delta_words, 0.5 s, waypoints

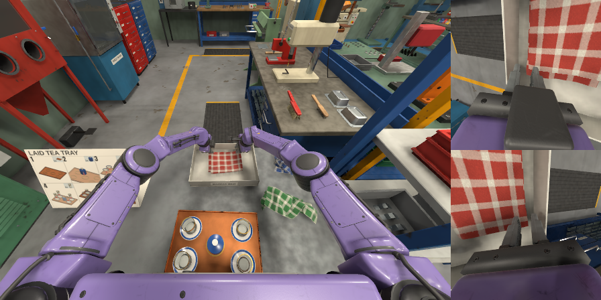R 75 687 583, -24 91 35, -15 -39 91, 24. L -84 686 581, 21 91 36, -12 39 -91, 25. Base. Head 0 50. Camera 1542, 0 77 64, 100 0 0

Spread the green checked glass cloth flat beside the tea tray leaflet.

R right 1 up 117 near 65 tipnear 2 L left 1 up 118 near 65 tipnear 2 B500500500
